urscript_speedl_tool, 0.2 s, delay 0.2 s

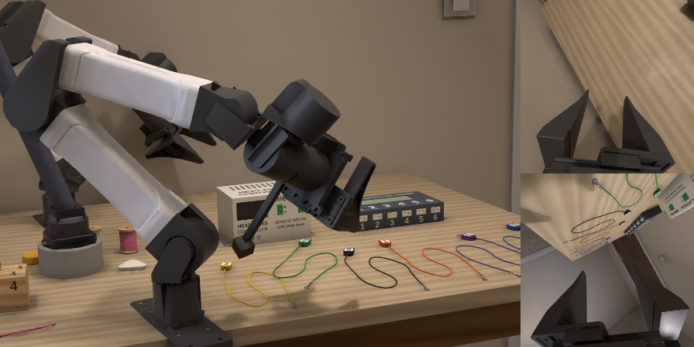R 90 296 1161, 61 40 69, -61 -32 73, 75. L -123 303 1751, 58 80 14, -40 44 -80, 59. Camera 413, -1 20 98, 100 4 0

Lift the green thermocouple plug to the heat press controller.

speedl(in_tool([0.025, 0.139, 0.149, -0.23, 0.40, -0.36]), a=5) # right
rq_move(129) # right
speedl(in_tool([0.059, 0.034, 0.005, -0.04, 0.01, 0.74]), a=5) # left
rq_move(108) # left
